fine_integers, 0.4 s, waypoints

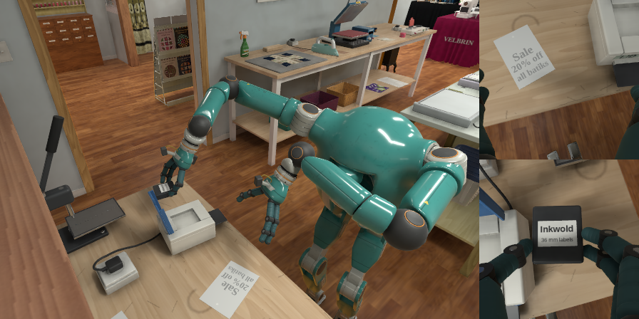R 571 -441 1000, 50 -20 -84, -36 -93 1, 55, tips 0 -38 146, 12 33 146, -12 34 146. L 519 -117 1020, 58 -26 -78, -42 -91 -1, 126, tips 0 90 136, 12 -88 138, -12 -88 138. Camera 1009 296 1648, -61 -57 -55, -68 73 0
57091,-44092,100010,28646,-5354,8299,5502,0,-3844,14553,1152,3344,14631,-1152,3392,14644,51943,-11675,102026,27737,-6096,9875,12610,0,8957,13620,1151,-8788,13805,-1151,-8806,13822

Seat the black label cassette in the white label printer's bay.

57760,-35073,100715,28942,-4528,8280,4022,0,-2923,14452,1151,2649,14532,-1152,2663,14548,51963,-11677,101997,27738,-6093,9869,12610,0,8997,13615,1151,-8779,13815,-1151,-8784,13786
